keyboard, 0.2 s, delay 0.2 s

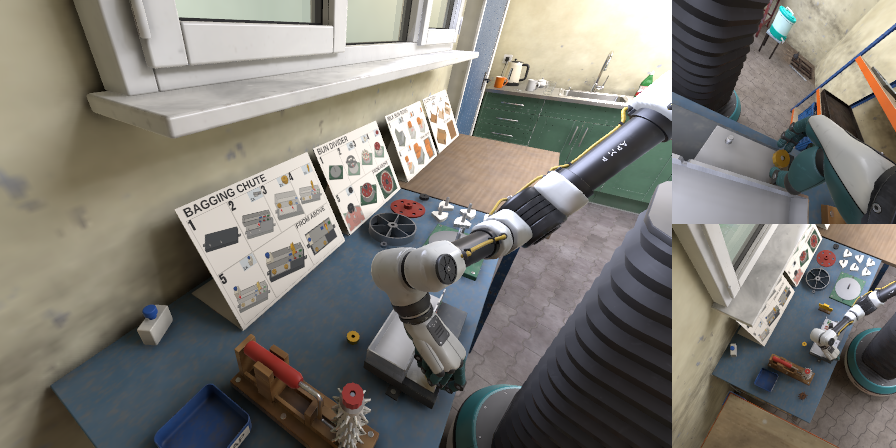R 200 538 322, -1 100 1, 73 1 -68, 32, tips 17 25 124, 23 72 125, 6 71 125, -10 40 65, -22 39 57. Base. Camera 586, 2 55 83, 100 -4 0

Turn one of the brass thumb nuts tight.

> w1 z3 thumb 0 1 0 index 0 -1 0 middle 0 -2 0 little -1 0 1
